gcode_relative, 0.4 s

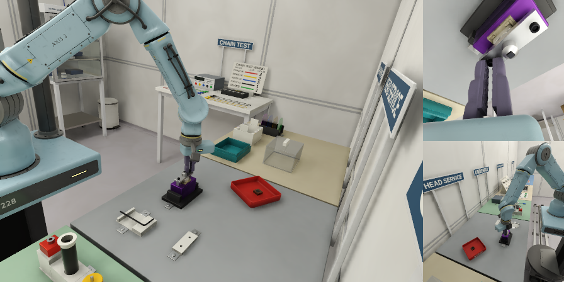R 428 352 94, 1 0 -100, -55 -84 0, 6. Camera 824 -240 498, -44 81 -39, 85 51 10

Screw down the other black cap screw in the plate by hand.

G91 G1 X-1.1 Y1.2 Z-0.1 A0.2 B0.3 C-22.8 S0.2
